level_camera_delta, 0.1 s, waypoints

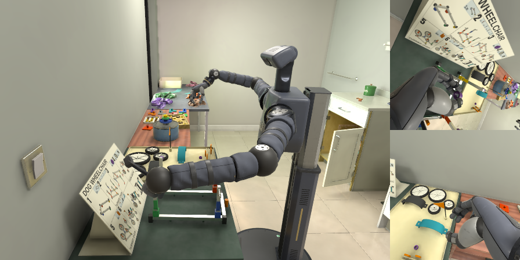R 17 396 1606, -4 87 -50, -100 0 8, 27, tips 15 25 125, 24 68 125, 6 67 125, -10 40 66, -22 39 60. L -129 466 804, 16 7 99, 51 -86 -2, 11, tips 15 -33 124, 24 -59 126, 6 -60 125, -10 -43 55, -22 -42 50. Base. Camera 1523, 0 35 94, 100 -1 0

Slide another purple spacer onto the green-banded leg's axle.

R500500500499500500501t500500500m500500500l500500500 L480555462506480478489t502488497i499506498m500504498r500500500l501501501 B500500500
